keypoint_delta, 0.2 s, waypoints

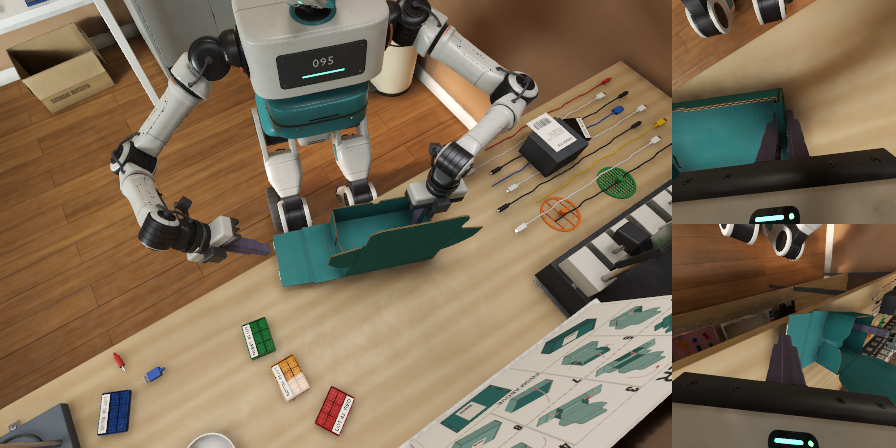R -174 868 362, 63 76 16, 74 -65 18, 0. L 214 913 459, -9 100 -3, 96 10 25, 9. Base. Camera 929, 0 90 44, 100 0 0

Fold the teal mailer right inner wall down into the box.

R494503498500500499500500499 L500509501493500501502500502 B500500500
